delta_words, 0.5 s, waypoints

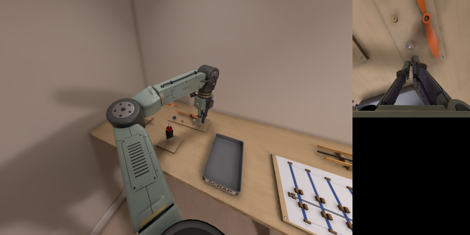R 133 402 503, 0 100 0, 76 0 65, 6. Base. Head 18 37. Camera 462, 0 61 79, 100 0 0

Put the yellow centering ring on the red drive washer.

R left 61 up 88 near 41 tipaway 0 close 5 B500500500
